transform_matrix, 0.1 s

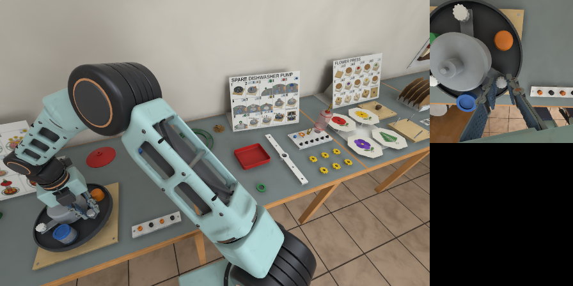R 398 430 116, 0 0 -100, 32 -95 0, 23. Base. Camera -3 110 727, 67 -22 -71, -31 -95 0
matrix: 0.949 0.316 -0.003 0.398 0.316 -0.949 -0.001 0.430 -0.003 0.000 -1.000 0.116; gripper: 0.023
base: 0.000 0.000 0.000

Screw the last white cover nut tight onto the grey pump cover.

matrix: 0.994 -0.114 -0.003 0.398 -0.114 -0.994 0.000 0.430 -0.003 0.000 -1.000 0.116; gripper: 0.000
